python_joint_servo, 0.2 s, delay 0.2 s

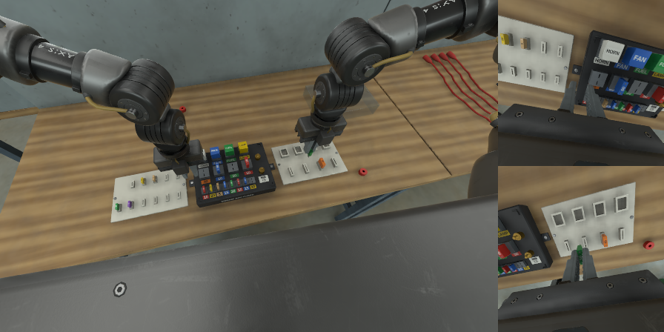R joints 107 35 -118 130 -68 -1 -2, 409 -240 117, 0 -1 -100, 7 -100 1, 8. L joints 101 15 -115 124 -66 -3 20, 399 118 88, 0 0 -100, 6 -100 0, 19. Torso joints 746. Base. Camera 116 -10 603, 47 -8 -88, -16 -99 0
right.servo_j([1.863, 0.610, -2.052, 2.273, -1.187, -0.012, -0.034])
right.gripper.move(0.008)
left.servo_j([1.766, 0.253, -2.005, 2.171, -1.143, -0.055, 0.356])
left.gripper.move(0.019)
torso.move(0.746)
base.move(0.000, 0.000, 0.000)

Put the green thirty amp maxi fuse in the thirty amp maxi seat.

right.servo_j([1.832, 0.334, -1.980, 2.180, -1.169, 0.023, 0.163])
right.gripper.move(0.000)
left.servo_j([1.774, 0.539, -2.097, 2.181, -1.125, -0.090, 0.067])
